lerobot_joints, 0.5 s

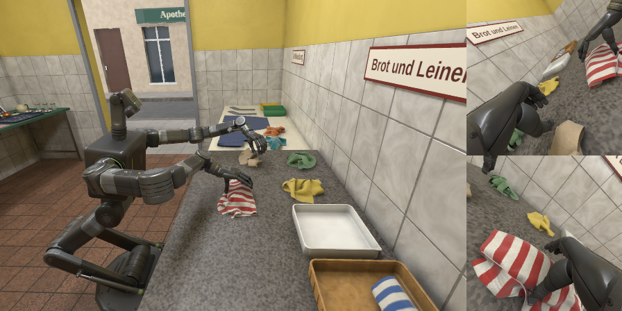R joints 114 35 -105 112 -139 74 -89, 597 -106 38, 32 -2 -95, 95 -4 32, 96, tips 15 -12 123, 21 104 125, 4 106 126, -12 107 122, -28 105 102. L joints 90 30 -53 49 112 -64 -55, 718 168 88, 22 -41 -88, -42 78 -47, 32, tips 15 -23 124, 21 -70 125, 4 -70 125, -12 -71 122, -28 -73 109. Torso joints 170. Base. Camera 564 -1005 604, 1 91 -41, 100 -3 -3
{"right_j1.pos": 114.5, "right_j2.pos": 35.1, "right_j3.pos": -104.6, "right_j4.pos": 111.9, "right_j5.pos": -138.9, "right_j6.pos": 74.0, "right_j7.pos": -88.7, "right_grip.pos": 100, "right_thumb_x.pos": 14.7, "right_thumb_y.pos": -12.1, "right_thumb_z.pos": 122.7, "right_index_x.pos": 20.9, "right_index_y.pos": 104.2, "right_index_z.pos": 124.7, "right_middle_x.pos": 4.0, "right_middle_y.pos": 106.0, "right_middle_z.pos": 125.5, "right_ring_x.pos": -12.5, "right_ring_y.pos": 107.1, "right_ring_z.pos": 121.7, "right_little_x.pos": -28.3, "right_little_y.pos": 104.7, "right_little_z.pos": 102.0, "left_j1.pos": 89.7, "left_j2.pos": 30.4, "left_j3.pos": -52.7, "left_j4.pos": 48.7, "left_j5.pos": 112.1, "left_j6.pos": -64.3, "left_j7.pos": -55.3, "left_grip.pos": 33, "left_thumb_x.pos": 15.1, "left_thumb_y.pos": -23.4, "left_thumb_z.pos": 124.3, "left_index_x.pos": 20.9, "left_index_y.pos": -70.2, "left_index_z.pos": 125.5, "left_middle_x.pos": 4.2, "left_middle_y.pos": -70.4, "left_middle_z.pos": 125.2, "left_ring_x.pos": -12.2, "left_ring_y.pos": -70.7, "left_ring_z.pos": 121.6, "left_little_x.pos": -27.7, "left_little_y.pos": -73.0, "left_little_z.pos": 109.4, "t1.pos": 169.7, "forward.pos": 0.0, "left.pos": 0.0, "turn_left.pos": 0.0}

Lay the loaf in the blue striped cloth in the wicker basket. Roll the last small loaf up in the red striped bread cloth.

{"right_j1.pos": 115.5, "right_j2.pos": 31.7, "right_j3.pos": -104.3, "right_j4.pos": 98.6, "right_j5.pos": -122.4, "right_j6.pos": 68.4, "right_j7.pos": -100.8, "right_grip.pos": 100, "right_thumb_x.pos": 14.7, "right_thumb_y.pos": -12.2, "right_thumb_z.pos": 123.6, "right_index_x.pos": 20.9, "right_index_y.pos": 105.7, "right_index_z.pos": 124.5, "right_middle_x.pos": 4.0, "right_middle_y.pos": 106.3, "right_middle_z.pos": 125.6, "right_ring_x.pos": -12.4, "right_ring_y.pos": 107.1, "right_ring_z.pos": 121.7, "right_little_x.pos": -28.3, "right_little_y.pos": 105.0, "right_little_z.pos": 102.1, "left_j1.pos": 89.9, "left_j2.pos": 30.5, "left_j3.pos": -52.7, "left_j4.pos": 49.0, "left_j5.pos": 112.0, "left_j6.pos": -64.3, "left_j7.pos": -55.0, "left_grip.pos": 33, "left_thumb_x.pos": 15.0, "left_thumb_y.pos": -23.3, "left_thumb_z.pos": 124.8, "left_index_x.pos": 21.1, "left_index_y.pos": -70.8, "left_index_z.pos": 124.7, "left_middle_x.pos": 3.7, "left_middle_y.pos": -70.9, "left_middle_z.pos": 125.5, "left_ring_x.pos": -12.2, "left_ring_y.pos": -70.7, "left_ring_z.pos": 121.5, "left_little_x.pos": -27.6, "left_little_y.pos": -73.0, "left_little_z.pos": 109.4, "t1.pos": 168.4, "forward.pos": -0.1, "left.pos": -0.1, "turn_left.pos": 0.0}
